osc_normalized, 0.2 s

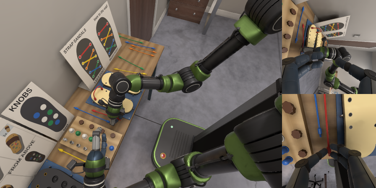R 490 158 869, 0 0 -100, 0 -100 0, 5, tips 0 -12 145, 12 11 147, -12 9 146. L 479 276 1050, 41 -87 -27, 5 -27 96, 27, tips 0 22 129, 12 -21 131, -12 -21 131. Base. Camera 303 363 1586, 16 -46 -87, -93 -37 3

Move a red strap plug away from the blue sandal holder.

[-0.001, 0.001, 0.007, 0.000, 0.000, 0.000, 1.00, 0.000, 0.000, 0.000, 0.000, 0.000, 0.000, 0.000, 0.000, 0.000, 0.000, 0.000, 0.000, 0.000, 0.000, 0.000, 0.57, 0.000, 0.000, 0.000, 0.000, 0.000, 0.000, 0.000, 0.000, 0.000, 0.000, 0.000, 0.000]
